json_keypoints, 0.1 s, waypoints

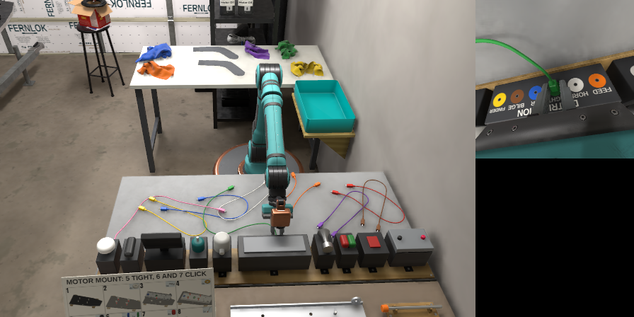R 891 86 58, 58 7 -81, -13 99 0, 20. Camera 1806 1 1209, -76 -6 -65, -9 100 1
{"arm": {"points": [820.8, 77.7, 155.2, 893.1, 66.3, 58.0, 888.0, 106.1, 57.8]}}

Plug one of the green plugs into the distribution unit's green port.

{"arm": {"points": [820.6, 75.9, 154.9, 892.0, 76.0, 57.9, 889.2, 96.0, 58.0]}}
